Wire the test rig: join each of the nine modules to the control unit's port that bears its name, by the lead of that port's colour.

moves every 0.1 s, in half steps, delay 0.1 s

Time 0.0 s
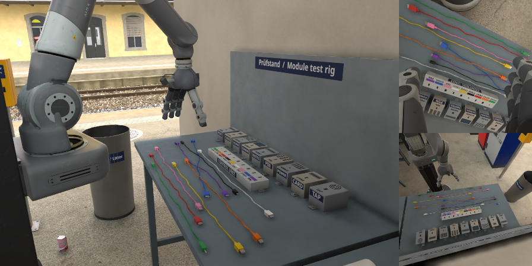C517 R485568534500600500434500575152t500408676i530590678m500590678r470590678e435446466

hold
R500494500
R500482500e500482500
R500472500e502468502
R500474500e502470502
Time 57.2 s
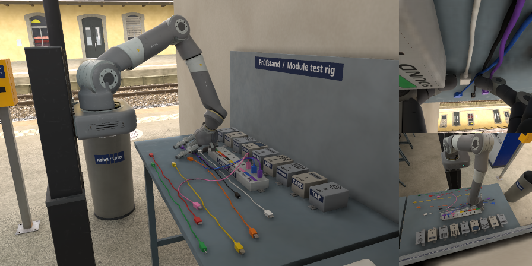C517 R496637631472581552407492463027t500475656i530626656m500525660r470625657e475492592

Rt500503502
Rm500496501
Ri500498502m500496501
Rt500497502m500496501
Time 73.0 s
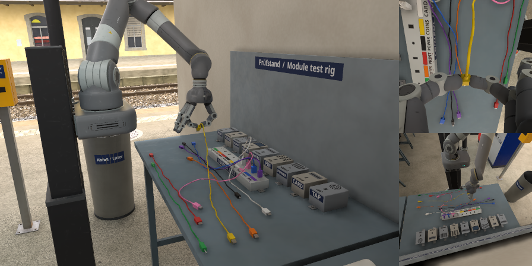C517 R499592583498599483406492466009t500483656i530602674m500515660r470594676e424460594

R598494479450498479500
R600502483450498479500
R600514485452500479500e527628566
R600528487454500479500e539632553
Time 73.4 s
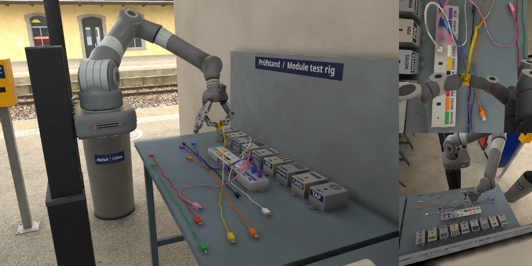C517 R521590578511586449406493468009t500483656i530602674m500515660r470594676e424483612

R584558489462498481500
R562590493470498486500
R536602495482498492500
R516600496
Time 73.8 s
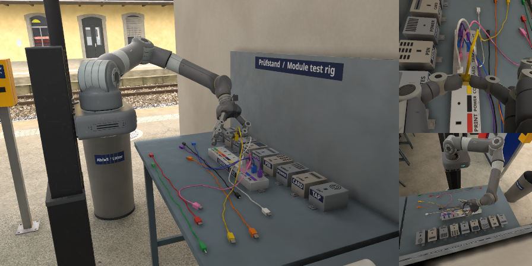C517 R537604576520568429405495469009t500483656i530602674m500515660r470594676e433511621

R504580496498500498500
R500556496
R500530500t500519487m500468477
Rt500517489m500470481r500499500
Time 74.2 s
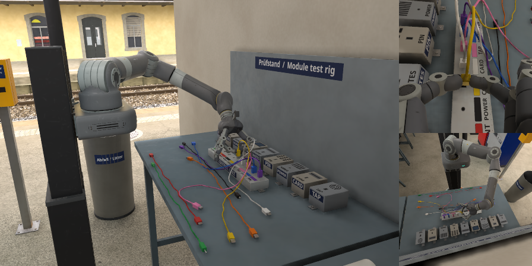C517 R538620576520566428405496470009t500483656i530602674m500515660r470594676e437526622

Rt500514491i500504498m500475485r500496502
Rt500511493i500503498m500480489r500494502
Rt500509495i500503498m500483492r500497501
R500504500502500500500i500503498r500501500
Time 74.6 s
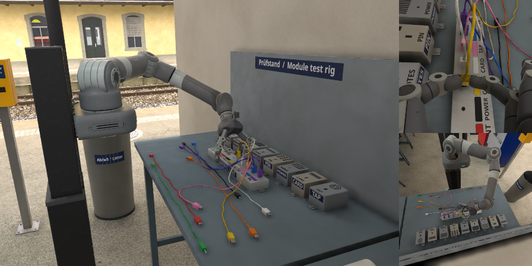C517 R538620576520567428405496469009t500483656i530603673m500515660r470591678e437527622

R500506500i500500499m500483491r500504499
R500508500502500502500
R500508500i500498501r500502499
R500508500i500495503
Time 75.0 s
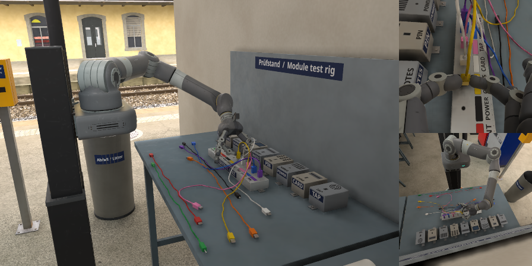C517 R538621576520568429405496469010t500482657i530604672m500515661r470593677e438527622

R500508500
R500508500
R500510498t500512493i500499500m500480488
R500510498t500514492m500476486
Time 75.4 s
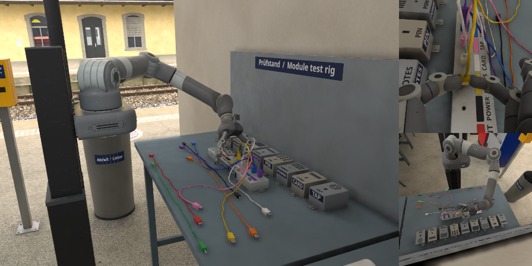C517 R538623576520568429405496469010t500482656i530599675m500515661r470594677e438527622

Rt500516490i500499500m500473483
Rt500518489i500498501m500471481
Rt500520487i500497501m500468478
Rt500520486i500497501m500467476
R498508498
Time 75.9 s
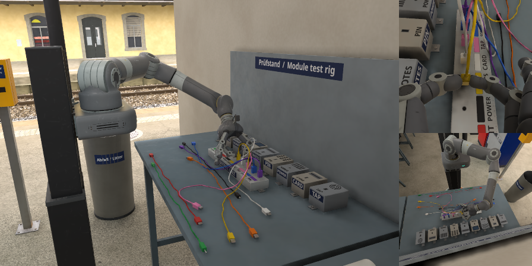C517 R538624576520568429405496469009t500483656i530597675m500515660r470594677e439528622

R498514498i500499500m500467477
R498518500
R498522500
R498524498
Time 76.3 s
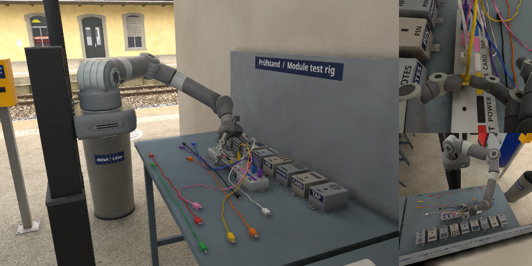C517 R538624576520568429405496469009t500483656i530595676m500515660r470594677e439529622

R500526496t500519489m500466475
hold
hold
R498512498t500511494m500479488
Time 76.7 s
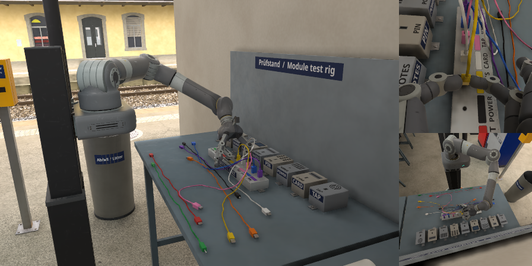C517 R538625576520568429405496469009t500483656i530595676m500516660r470594677e439530622

R498502496t500501500m500497500
R500502496t500499500m500501501
R500502496t500498500m500502500
R500502498t500497500m500503500
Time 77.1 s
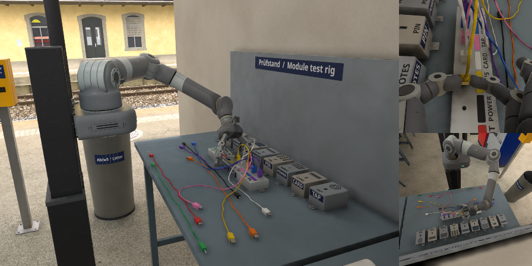C517 R538625576520568429405496469011t500482656i530595676m500516661r470594677e439529622

R498498500t500493500i500507497m500507499r500507497
R496482512502500498500t500490502i500516491m500509499r500517491
R494464524508500494500t500493501i500517491m500506499r500520489
R492454524522500486500t500497501i500516490m500502500r500516490
